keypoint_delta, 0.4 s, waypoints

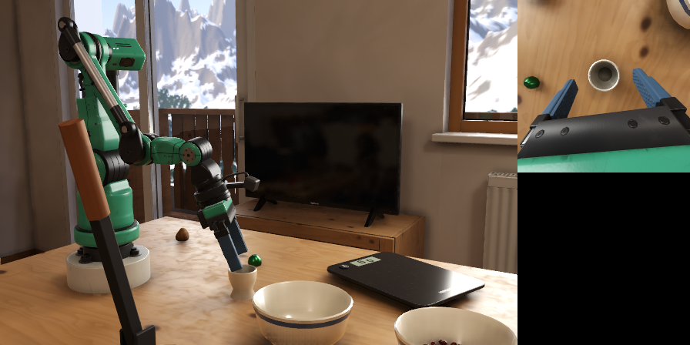R -37 263 821, 35 94 -3, -7 0 -100, 76. Camera 333, 0 16 99, 100 1 0

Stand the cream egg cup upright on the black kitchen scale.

R510534499495501502495502502
